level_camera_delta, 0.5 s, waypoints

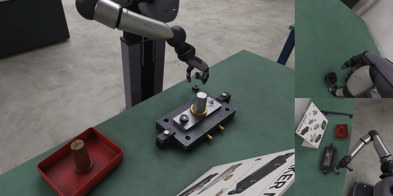R 196 470 677, 0 100 0, 97 0 -22, 27, tips 12 12 104, 13 67 106, 5 36 62, -8 34 55. Base. Camera 515, 0 64 77, 100 -1 0

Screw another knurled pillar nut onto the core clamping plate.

R501529499500500500499t500499500i500500500m500500500r500500500 B500500500
